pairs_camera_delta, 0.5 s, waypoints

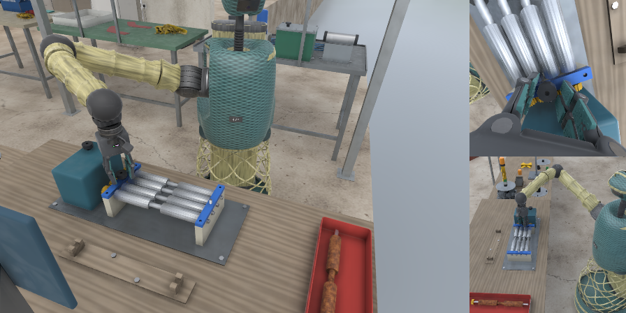R -353 50 924, -4 81 59, -83 30 -47, 42. Base. Camera 703, 4 -81 -58

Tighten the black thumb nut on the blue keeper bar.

position x=+1 y=+0 z=+0 rotation rx=+0.0 ry=+1.6 rz=+1.1 grip=-42 | base forward=+0 left=+0 turn_left=+0.0
